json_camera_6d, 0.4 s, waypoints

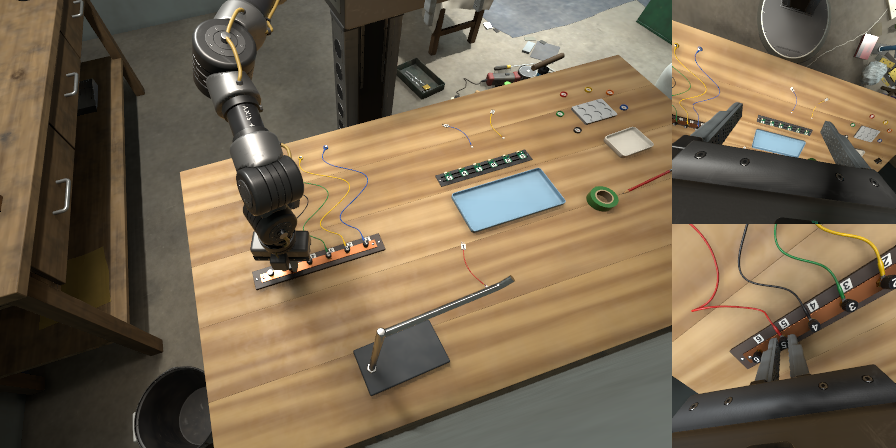R -103 92 801, 5 50 86, 100 0 -6, 13. L 250 -451 766, 5 50 87, 93 -35 15, 110. Base. Camera 771, -5 -50 -87
{"right": {"position": [-0.103, 0.092, 0.801], "rotation": [0.034, -0.864, 0.502, 0.998, 0.005, -0.059], "gripper": 0.013}, "left": {"position": [0.250, -0.451, 0.766], "rotation": [-0.377, -0.794, 0.477, 0.925, -0.348, 0.152], "gripper": 0.110}, "base": [0.000, 0.000, 0.000]}

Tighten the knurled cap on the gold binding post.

{"right": {"position": [-0.103, 0.092, 0.801], "rotation": [0.147, -0.857, 0.494, 0.988, 0.102, -0.116], "gripper": 0.000}, "left": {"position": [0.250, -0.451, 0.765], "rotation": [-0.377, -0.794, 0.477, 0.925, -0.348, 0.152], "gripper": 0.110}, "base": [0.000, 0.000, 0.000]}
